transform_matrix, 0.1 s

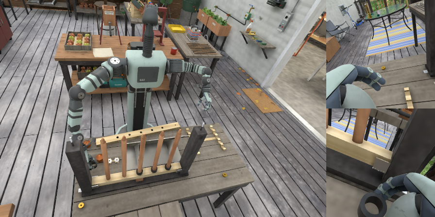R 494 -402 705, 9 46 -88, 98 -19 1, 35, tips 12 15 104, 21 63 105, 6 63 105, -8 34 48. L 302 399 960, 21 -45 -87, -90 -43 0, 53, tips 13 -6 105, 20 -72 105, 5 -72 105, -8 -33 55. Base. Camera 1131 -265 1814, -67 29 -68, 26 95 15
right matrix: 0.163 0.982 0.092 0.494 0.870 -0.187 0.457 -0.402 0.466 0.006 -0.885 0.705; gripper: 0.035; thumb: 0.012 0.015 0.104; index: 0.021 0.063 0.105; middle: 0.006 0.063 0.105; ring: -0.008 0.034 0.048
left matrix: 0.371 -0.904 0.211 0.302 -0.787 -0.427 -0.445 0.399 0.493 -0.001 -0.870 0.960; gripper: 0.053; thumb: 0.013 -0.006 0.105; index: 0.020 -0.072 0.105; middle: 0.005 -0.072 0.105; ring: -0.008 -0.033 0.055
base: 0.000 0.000 0.000

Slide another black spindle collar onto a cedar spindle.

right matrix: 0.191 0.976 0.102 0.499 0.863 -0.217 0.456 -0.383 0.468 0.001 -0.884 0.761; gripper: 0.020; thumb: 0.013 0.025 0.102; index: 0.020 0.057 0.104; middle: 0.005 0.058 0.104; ring: -0.008 0.035 0.047
left matrix: 0.371 -0.904 0.212 0.301 -0.787 -0.427 -0.446 0.399 0.494 -0.001 -0.870 0.960; gripper: 0.054; middle: 0.005 -0.073 0.105; ring: -0.008 -0.034 0.055
